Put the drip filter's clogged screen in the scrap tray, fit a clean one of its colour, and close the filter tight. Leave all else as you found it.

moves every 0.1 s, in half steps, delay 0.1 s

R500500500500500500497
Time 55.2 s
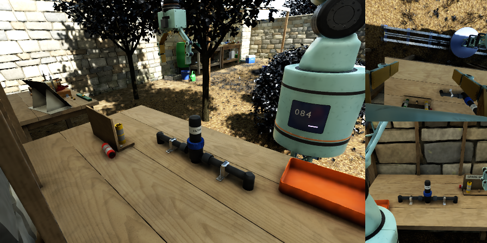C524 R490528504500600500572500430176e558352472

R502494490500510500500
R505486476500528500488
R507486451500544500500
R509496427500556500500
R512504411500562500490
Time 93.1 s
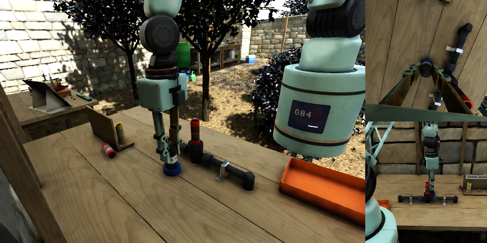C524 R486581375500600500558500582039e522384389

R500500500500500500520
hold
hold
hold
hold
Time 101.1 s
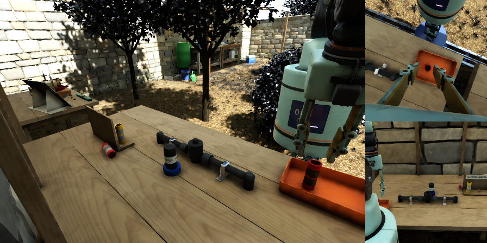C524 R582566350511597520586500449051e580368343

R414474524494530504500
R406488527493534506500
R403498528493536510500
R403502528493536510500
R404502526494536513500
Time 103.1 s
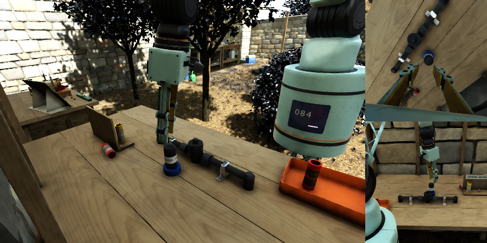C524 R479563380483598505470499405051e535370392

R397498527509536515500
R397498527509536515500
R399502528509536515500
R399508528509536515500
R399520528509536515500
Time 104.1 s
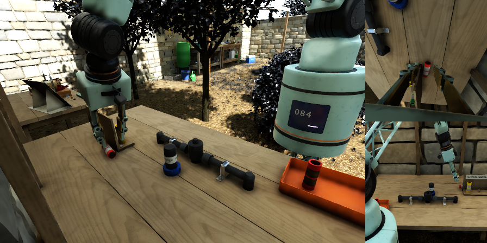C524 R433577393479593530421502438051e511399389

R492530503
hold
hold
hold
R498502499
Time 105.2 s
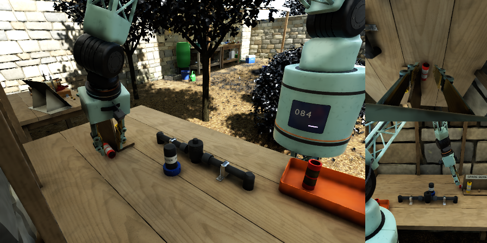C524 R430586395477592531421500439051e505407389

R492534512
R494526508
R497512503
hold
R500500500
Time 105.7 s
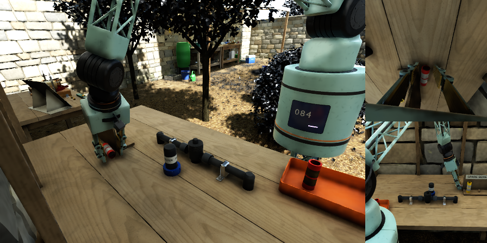C524 R428593397476592531421500439051e502412389

R500500500502500501473
R500500500
hold
hold
hold
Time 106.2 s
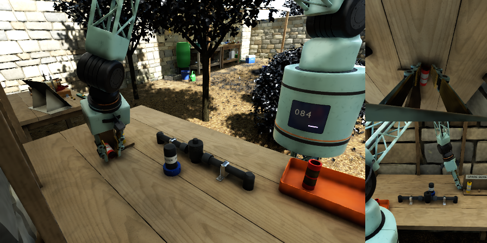C524 R428593397476592531421500439029e502412389

hold
R500500500500500500495
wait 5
R506480492498500499490
R514458484495498497500
R528444473489494491500
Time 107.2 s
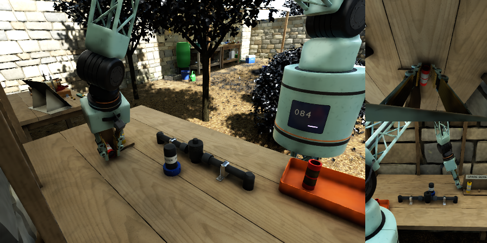C524 R429588395476592530421499438028e505408389

R537444467483490484500
R538446465481488480500
R537448467479488479500
R538456471479490479500
R541462477478488477500
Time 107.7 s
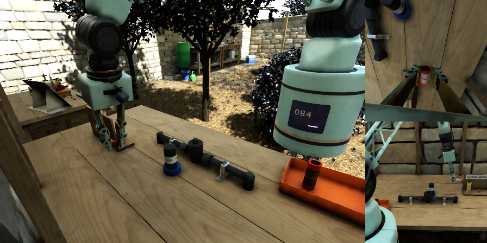C524 R440574386487598513428500430028e513393395

R544466485476486476500
R550470492475486473500
R554474494476486471500
R555476499476484471500
R556482502475484469500
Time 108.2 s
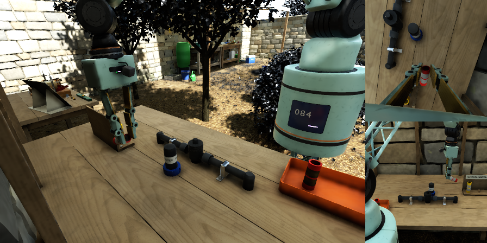C524 R453566384508599494439500421028e515387406

R557482504476484467500
R557484504478484468500
R557484504480484467500
R557482504480484467500
R557484504481484465500
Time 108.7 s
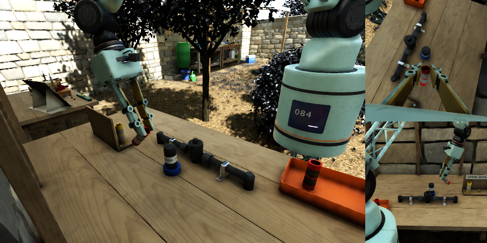C524 R469561385537591479451500413028e510391414

R558484507483482466500
R558484507484482464500
R557482506485484465500
R557484506486484463500
R559484505486484463500
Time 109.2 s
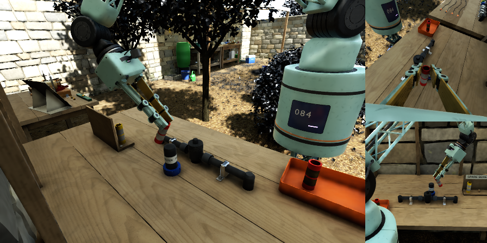C524 R485556387564573476465500406028e502401417

R559484505489482462500
R557482504491482463500
R557486506491482463500
R557488506491484463500
R542500504494488471500
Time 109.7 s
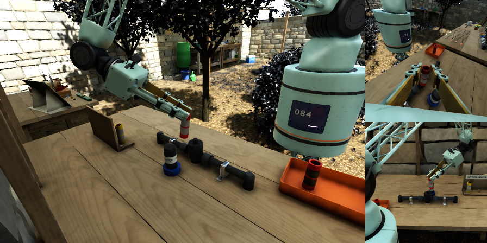C524 R500551388586547482480500402028e495415413

R525512503498492481500
R512512503498496490500
R504504502
hold
hold
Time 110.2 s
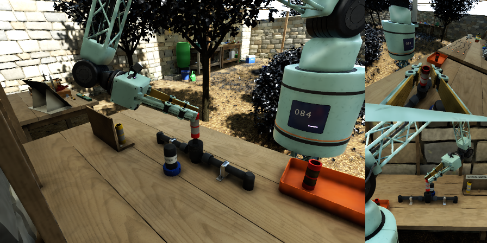C524 R504553389591539485484500401028e492422412

hold
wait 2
R500510500
R500518500
R500520500
R500518500
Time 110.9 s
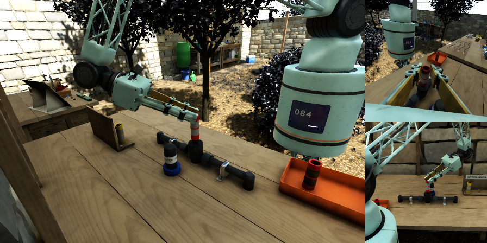C524 R504556389591539485484500401028e491425412

R500518500
R500518500
hold
hold
hold
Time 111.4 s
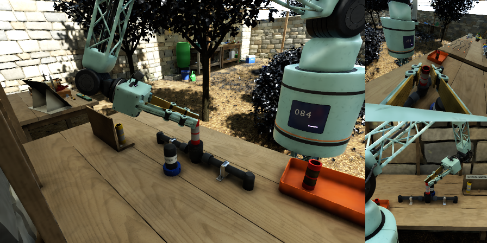C524 R504559389591539485484500401028e490427412

R500502500502500501523
hold
hold
hold
hold
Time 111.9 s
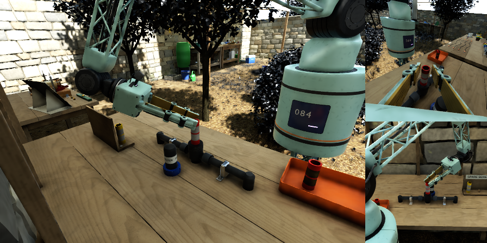C524 R504560389591539485484500401051e490427411

hold
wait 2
R500476500
R498456499499498502500
R495454496501492512500
R491466491502486519500
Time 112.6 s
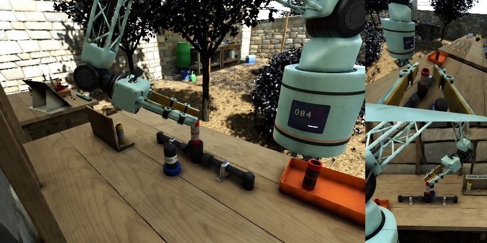C524 R503554389590541486485500401052e493419411

R488478488503482526500
R485490489502480529503
R484498488501478531500
R484502488501478531500
R484502488499478530500
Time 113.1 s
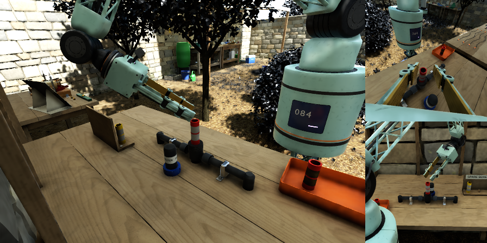C524 R500550386578562501502499400055e505402401

R484504488498478532500
R484504488496478533500
R484502488496480533500
R484504488494480532503
R484506488492478532500
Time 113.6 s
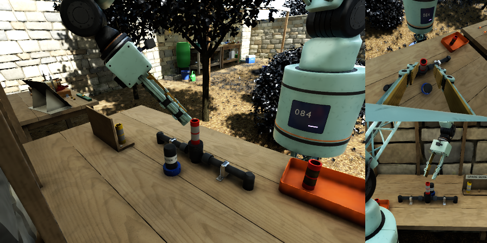C524 R496551383558580512520500402055e515390395

R484504486492478532500
R484504486490480531500
R484506488488480530500
R484510488488480530500
R484512488486480531500
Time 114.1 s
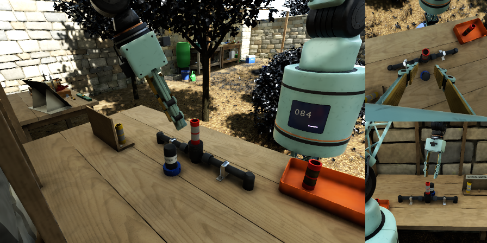C524 R491553379529595513541499409058e530375392

R484518488484480530504
R484526488485480528500
R484536486484480526500
R489540491487486518500
R495538497493494510500
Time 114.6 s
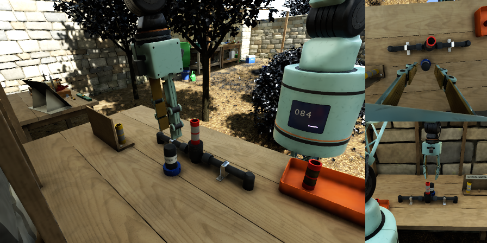C524 R487561375503600502558500419062e533372393

R496526498497498505500
R500510500
hold
hold
hold
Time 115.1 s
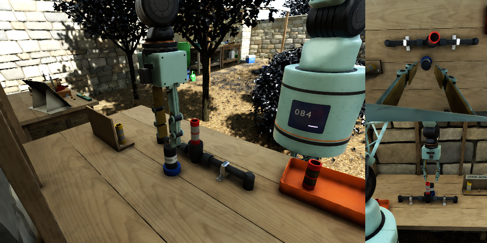C524 R486565375500600500559500420062e532373393

hold
hold
R500520500
R500540500
R498556499
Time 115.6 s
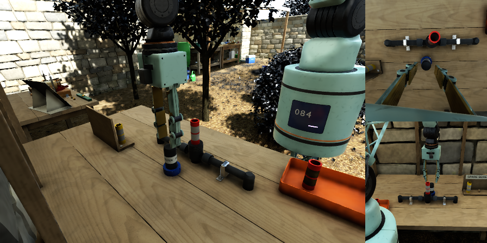C524 R486568375500600500559500419062e529376392

R502558501
R500548500
R500536500
R500516500
hold
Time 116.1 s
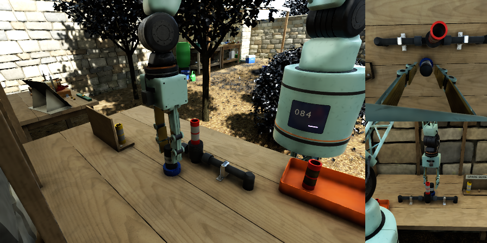C524 R486581375500600500559500419062e522385389

hold
R500498500500500500469
hold
hold
hold
